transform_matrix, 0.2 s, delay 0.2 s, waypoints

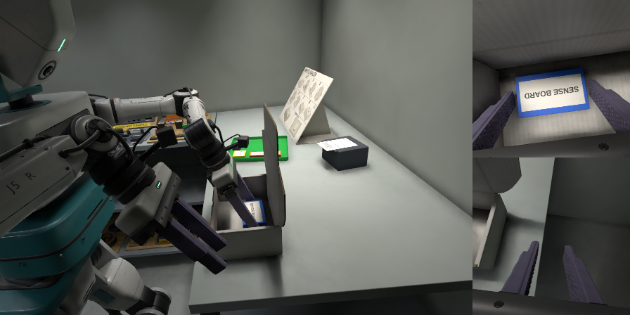R 452 -220 140, 57 0 -82, 0 -100 0, 39. L 520 54 20, 41 1 -91, 1 -100 0, 114. Base. Camera 509 -562 467, -2 91 -42, 100 -2 -10
right matrix: 0.820 0.000 0.573 0.452 0.002 -1.000 -0.003 -0.220 0.573 0.003 -0.820 0.140; gripper: 0.039
left matrix: 0.914 0.013 0.406 0.520 0.011 -1.000 0.009 0.054 0.406 -0.004 -0.914 0.020; gripper: 0.114
base: 0.000 0.000 0.000

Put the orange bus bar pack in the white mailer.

right matrix: 0.819 0.000 0.573 0.452 0.002 -1.000 -0.003 -0.219 0.573 0.003 -0.819 0.140
left matrix: 0.915 0.020 0.402 0.518 0.018 -1.000 0.008 0.054 0.403 0.000 -0.915 0.028
